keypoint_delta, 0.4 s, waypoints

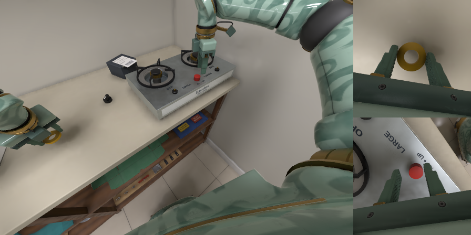R 109 281 480, 6 100 1, 16 0 -99, 40. L -427 352 188, -35 92 20, 50 0 86, 49. Base. Camera 410, 0 80 60, 100 0 0

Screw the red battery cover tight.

R527490498470496509550497560 L575473528524501500512501542 B500500500
